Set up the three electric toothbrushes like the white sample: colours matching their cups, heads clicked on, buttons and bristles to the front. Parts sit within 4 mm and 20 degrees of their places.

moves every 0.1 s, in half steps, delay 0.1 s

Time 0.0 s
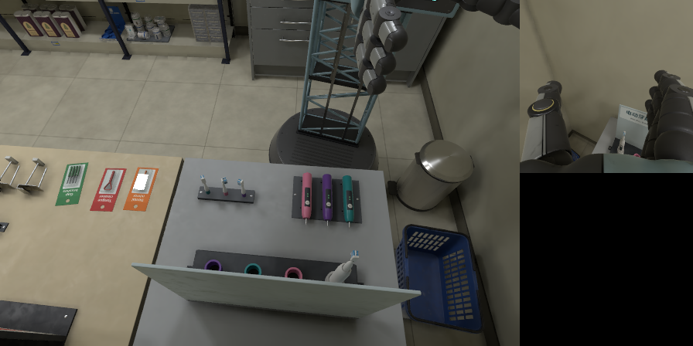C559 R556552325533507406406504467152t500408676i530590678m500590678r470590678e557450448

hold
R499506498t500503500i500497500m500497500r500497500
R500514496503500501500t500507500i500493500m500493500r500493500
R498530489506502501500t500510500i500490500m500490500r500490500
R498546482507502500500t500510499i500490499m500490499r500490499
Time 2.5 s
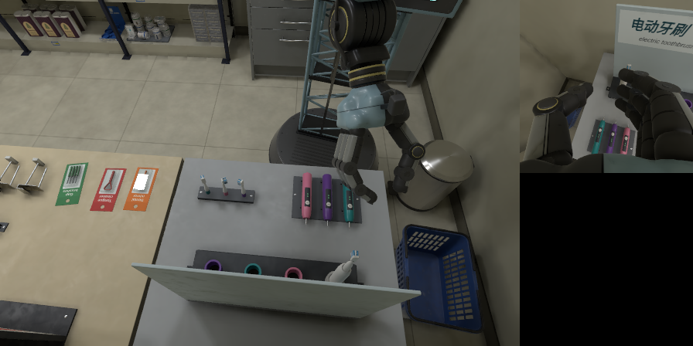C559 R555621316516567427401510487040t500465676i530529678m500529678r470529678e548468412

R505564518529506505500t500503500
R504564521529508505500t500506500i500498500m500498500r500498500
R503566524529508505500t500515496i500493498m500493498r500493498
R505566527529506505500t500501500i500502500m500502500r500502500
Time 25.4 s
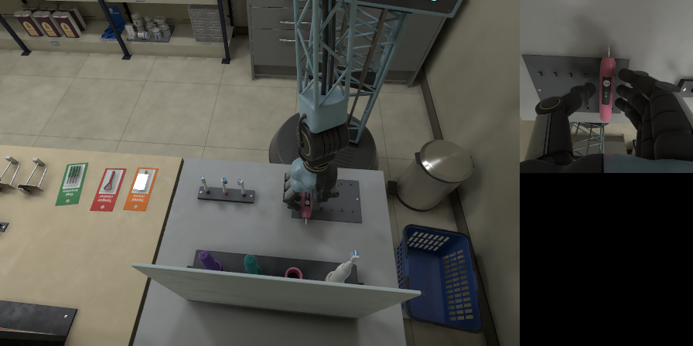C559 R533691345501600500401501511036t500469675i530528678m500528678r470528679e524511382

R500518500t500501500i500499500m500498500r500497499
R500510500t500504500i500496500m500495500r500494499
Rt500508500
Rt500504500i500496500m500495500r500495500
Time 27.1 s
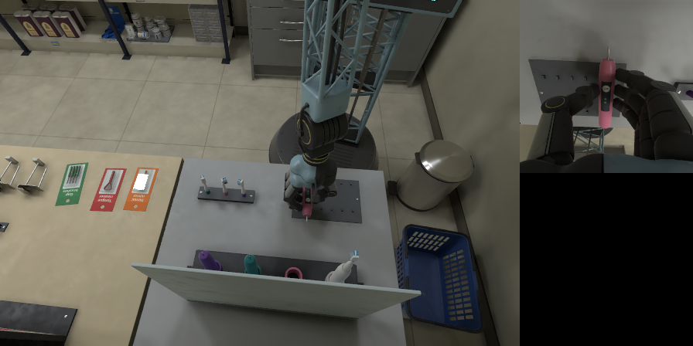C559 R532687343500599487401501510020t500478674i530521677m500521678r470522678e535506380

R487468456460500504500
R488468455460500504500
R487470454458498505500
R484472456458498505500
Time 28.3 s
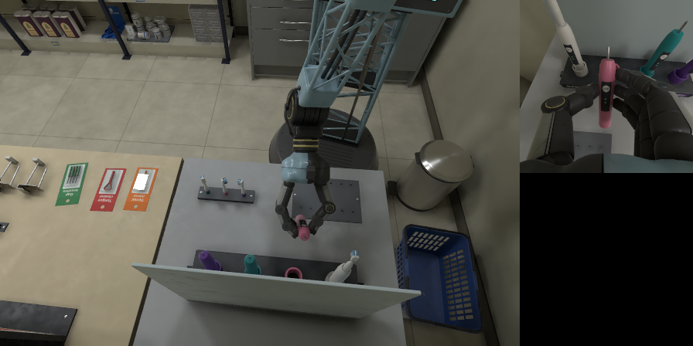C559 R525669316497561421400502506020t500478674i530521677m500521678r470522678e553516369

R485476453456498502500e471562480
R487476454456500502500e468566483
R486478452459500502500e467568485
R488482451459498502500e467572485
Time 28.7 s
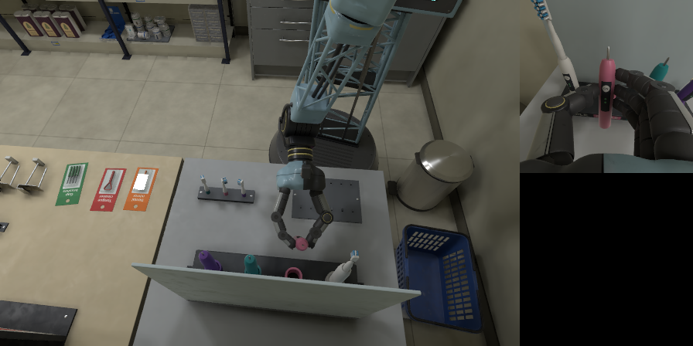C559 R522663306497535407400501504020t500478675i530521677m500521678r470522678e548527365

R488492451459498502500e469586484
R492504458463498502500t500519492m500487496r500488496e474584485
R495512470475500502500
R498510482484500501500i500490496m500488496
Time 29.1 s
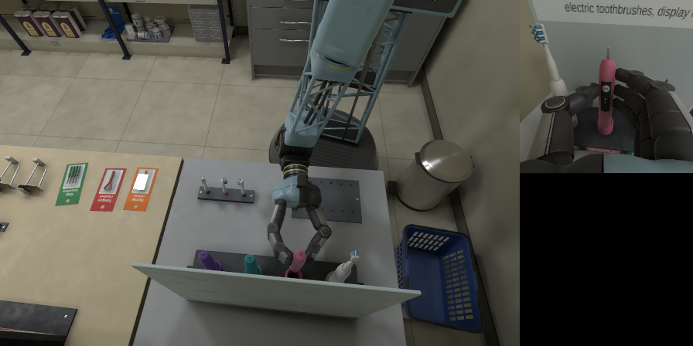C559 R520659296497508400400501503020t500478675i530521677m500521678r470522678e543542362

R499506491t500519493i500490497
R499504498
hold
hold
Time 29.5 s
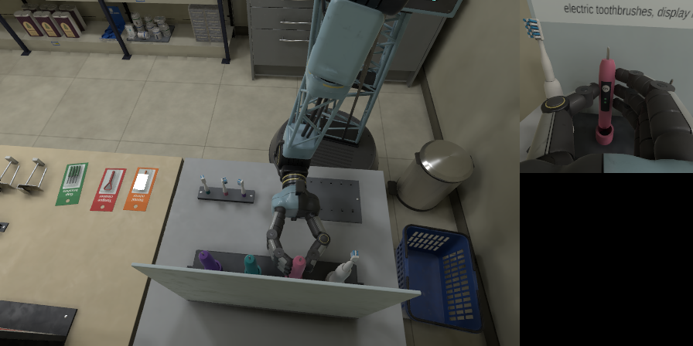C559 R519661292497499400400500503020t500478675i530521678m500521678r470522678e541548362

R501502502
R499506503t500518493i500491497
R499512506
R499518506
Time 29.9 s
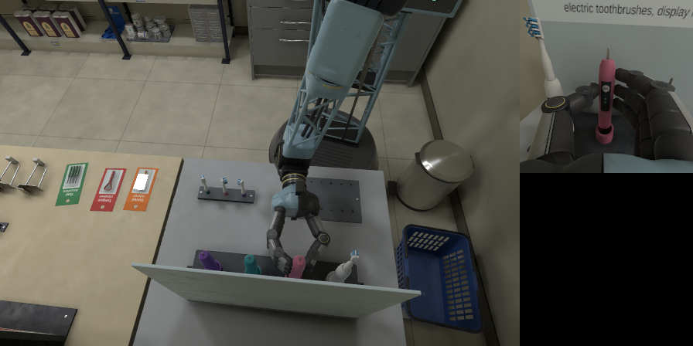C559 R520662293497499400400501503020t500478675i530521678m500521678r470522678e541548362

R500524504499500498500
R499528503
R498528501
R500528500
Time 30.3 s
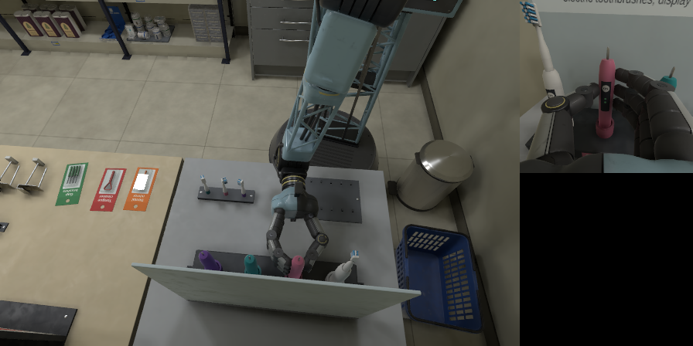C559 R519666293497498400400501503020t500478675i530520678m500521678r470522678e540553361

R501524502
R500516500t500513495i500493497m500492497r500492497
R500506500t500504498i500498499m500497499r500497499
R501502502t500499500i500501500m500501500r500501500
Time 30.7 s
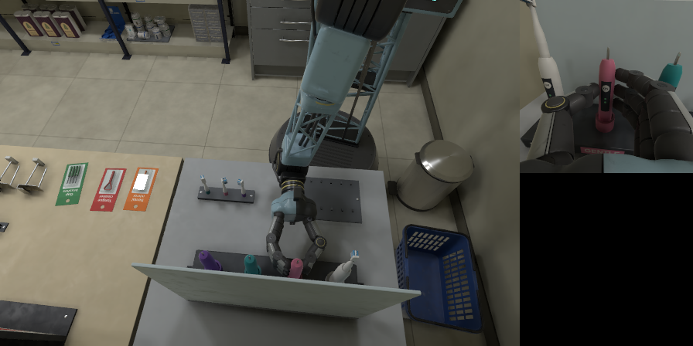C559 R519671293497498400400501503020t500478675i530521678m500521678r470522678e539558361

R500500504
Ri500501500m500501500r500501500
Rt500499500i500501500m500501500r500501500
Rt500497500i500503500m500503500r500503500
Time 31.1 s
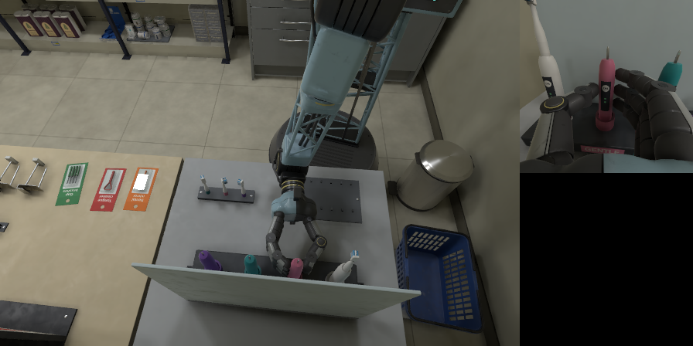C559 R519671294497498400400501503024t500476675i530522678m500523678r470523678e539558361

Rt500493500i500507500m500507500r500506500
Rm500506500r500505500
Rm500504500
hold
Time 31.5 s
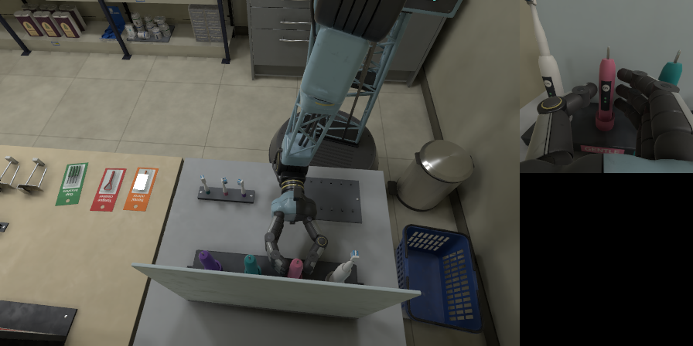C559 R519671294497498400400501503034t500471675i530527678m500528678r470528678e539558361

hold
R500498504t500500501
R501494513501500502500e506494498
R503488527504500500500e509480499
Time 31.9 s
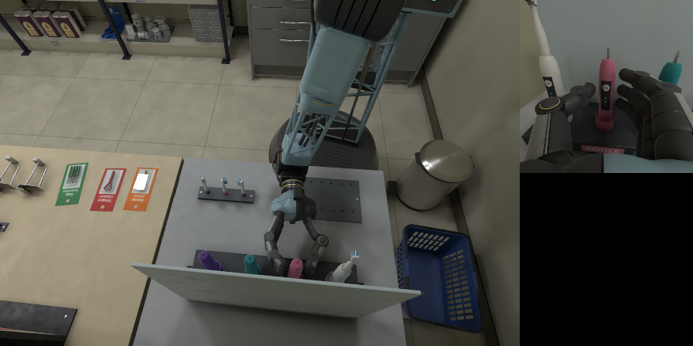C559 R519671294497498400400501503037t500469676i530529678m500529678r470529678e539558361

R505480537507500500500
R504472545509500499500
R504468545512500500500
R504472536512500500500
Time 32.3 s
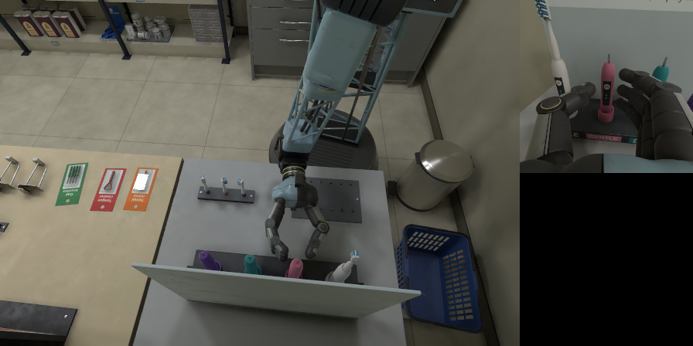C559 R520667302497504400400501503037t500469676i530529678m500529678r470529678e540552361

R503480524
R502490511503500501500
hold
R499498498
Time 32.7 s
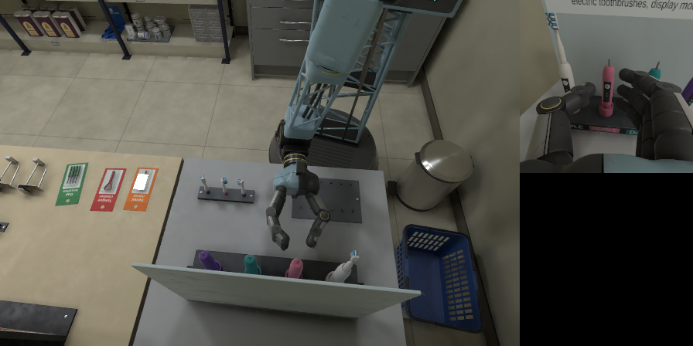C559 R521664306497509400400501503037t500469676i530529678m500529678r470529678e541544363

hold
hold
hold
Rt500499500i500501501r500501500
Rt500491503i500514504m500509503r500513503
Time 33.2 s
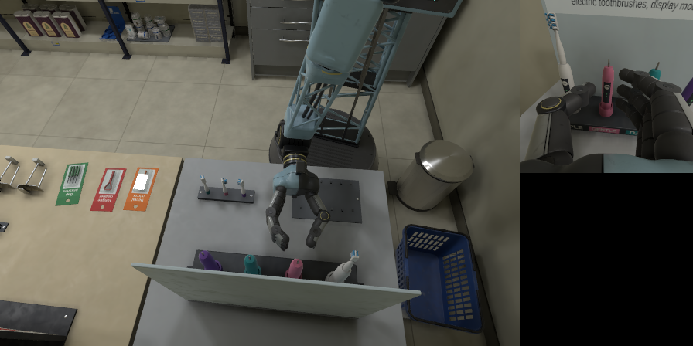C559 R521663306497508400400501503037t500469676i530529678m500529678r470529678e541544363

Rt500471506i500544504m500528505r500545503
Rt500452503i500567495m500544503r500568495
Rt500448498i500570482m500547498r500571483
Rt500462494i500547481m500536494r500547481
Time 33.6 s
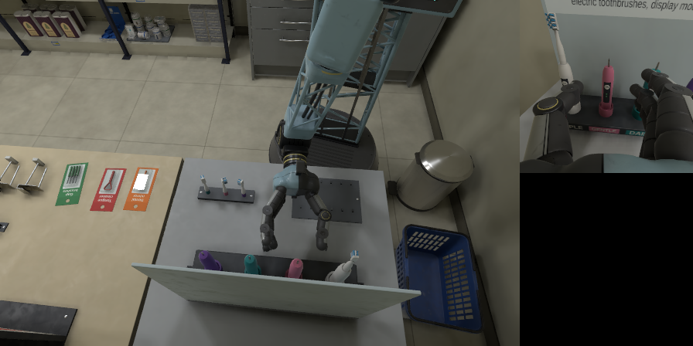C559 R520663306497508400400501503103t500437682i530582681m500563684r470582680e541544363

Rt500480494i500522488m500520495r500522488
Rt500491496i500515489r500515488
Rt500496498i500511491r500511491
R501498502502500499500t500499499m500498500
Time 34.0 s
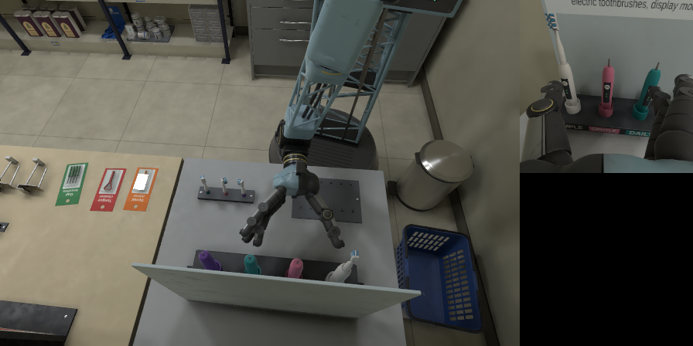C559 R521663306497508400400501503152t500409677i530619662m500590678r470619662e541544363

R501496509503502498500t500504500m500494500
R500490519504506495500t500507500m500491500
R501484535507514493500t500510500m500490500e503466508
R498480546512518490500t500510499m500490499e503452512
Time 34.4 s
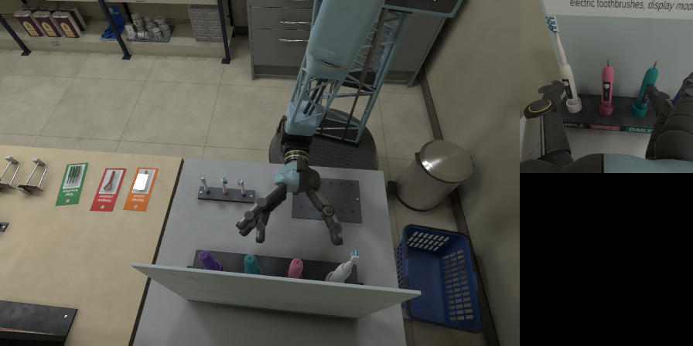C559 R521662309495511401400503506145t500414677i530624657m500582678r470624657e541542363

R493480549514522489500t500509499m500490499e502444515
R483484544516524488500t500507499m500490499
R474490538515524486500t500506500m500490500
R472490534515524486500t500507500m500490501
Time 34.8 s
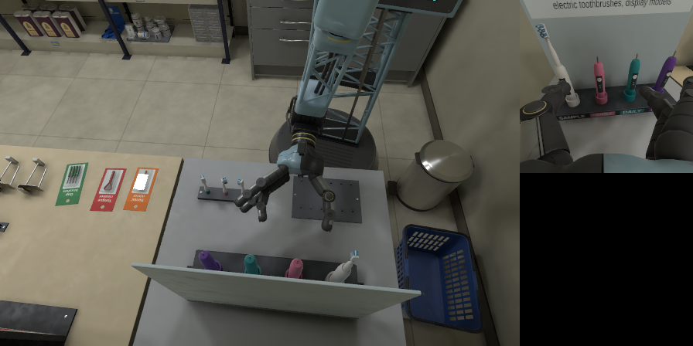C559 R518659318481521404403509522122t500424676i530625657m500569678r470625657e541532366

R469492534516524488500t500508500m500489501
R469490534516524488500t500508500m500488500
R470490531516524488500t500508500m500489500
R470490531516524488500t500509500m500489500e506446525
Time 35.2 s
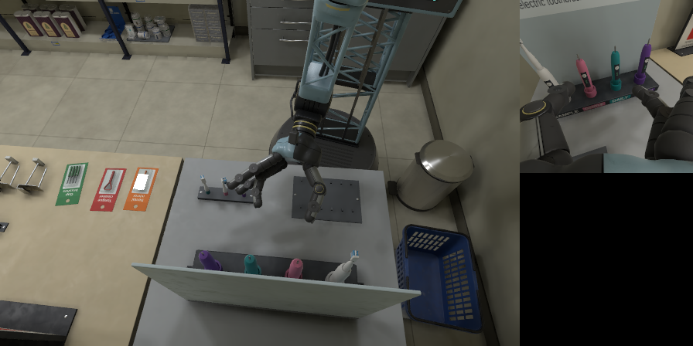C559 R512658325468533411409515539100t500432676i530625657m500556678r470625657e538521371

R468492532516524488500t500509500m500489500
R470492531516524488500t500509500m500489500
R468492532516524488500t500509500m500495500
R468494532518524487500t500509500m500496500
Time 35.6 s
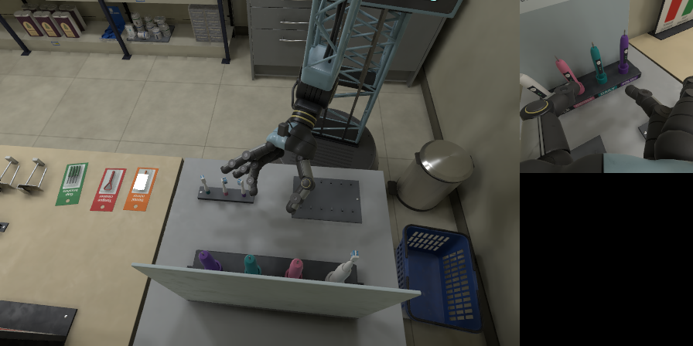C559 R505656331458545421418518555078t500442676i530625657m500543678r470625657e539511376

R469498534518524487500t500509500
R468502532516524488500t500510500
R466508533516524488500t500500499m500498500
R465512531515524486500t500507499i500497503m500486497r500497503
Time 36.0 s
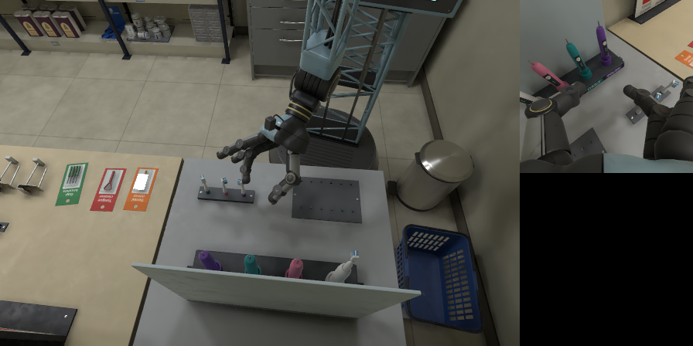C559 R499657338450557434430518569066t500452676i530625657m500541678r470625657e538502381

R465512531515524486500t500501500i500501500m500499500r500501500
R466512533518524487500t500505500e510478512
R466512533518524487500t500504500i500501499m500507501r500501499
R468512532518524487500
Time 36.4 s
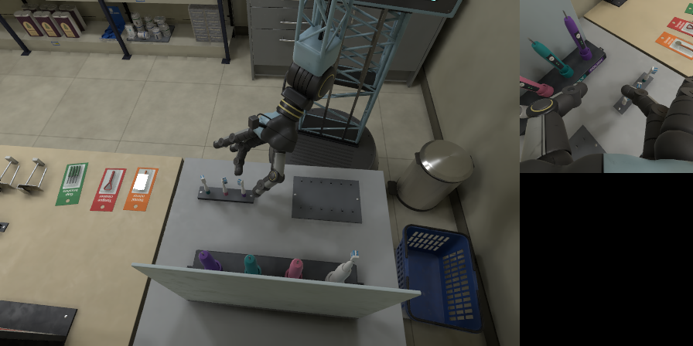C559 R493659344447567447442517580060t500454676i530625657m500537678r470625657e538498385

R466512533516526488500
R466514533516524488500i500502498r500502498
R469514529518524487500
R471516525518526487500
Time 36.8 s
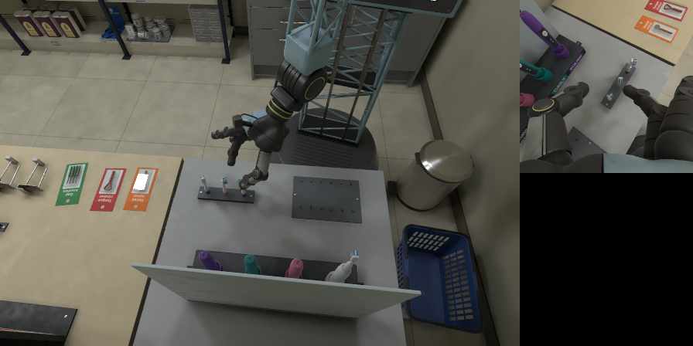C559 R485663352446577466460512591060t500457676i530623659m500540678r470623659e539495386

R477516517518526487500
R485518507518526487500
R490516499514520489500
R495510496509514492500
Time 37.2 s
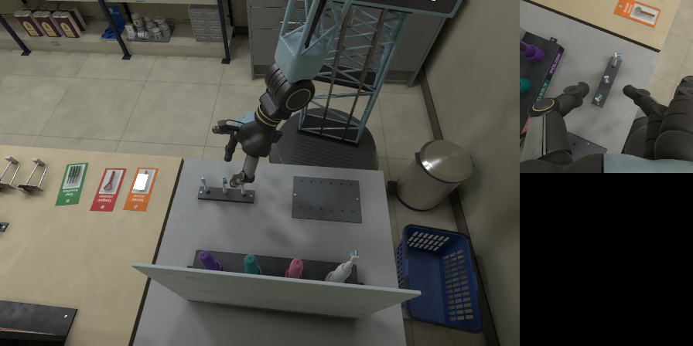C559 R481666355450585485477504597060t500457676i530623659m500541678r470623659e546497382

R496504498
hold
hold
hold
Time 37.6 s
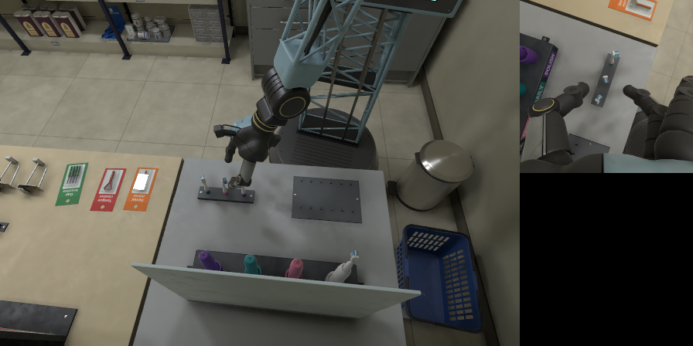C559 R481667355452587489481502598060t500457676i530623659m500541678r470623659e553500378

R497510499501500502500t500502500i500502498m500498500r500502498
R492524498t500505500m500495500
R488542496503500501500t500508500m500492500
R482554495t500511500m500489500
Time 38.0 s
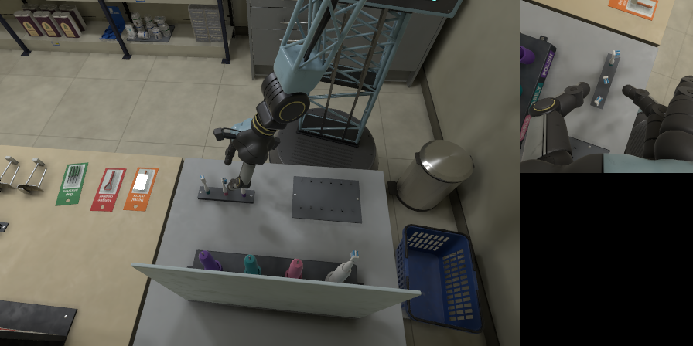C559 R480671355451587490481501598055t500460676i530622659m500538678r470622660e553502377

R482560495501498502500t500512500m500488500
R480558494t500501500m500499500
R483550496t500508498i500501499m500488497r500501499
R486540497t500501500i500502498m500499500r500503497
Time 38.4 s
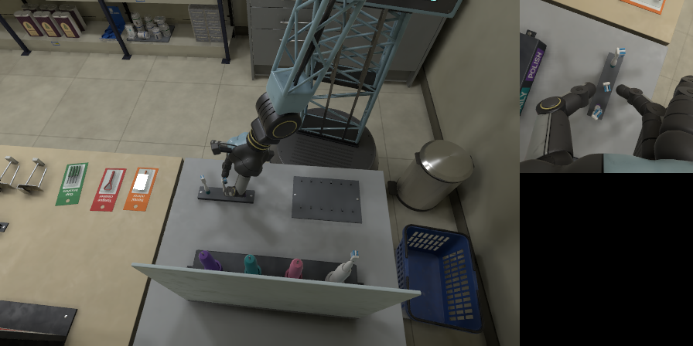C559 R476682354451586490481500598037t500469676i530622659m500529678r470622660e547512373

R493528497t500504500m500496500
R494516499t500503501m500498501
R497508499t500504501
Rt500504500m500496500
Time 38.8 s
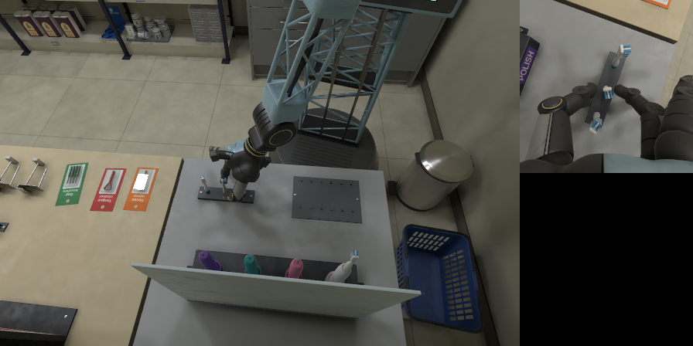C559 R474687353451586490481500598027t500473676i530621660m500523678r470621660e543517371

Rt500505500m500496500
R500500500t500505500m500496500
Rt500505500m500496500
Rt500505500m500496500
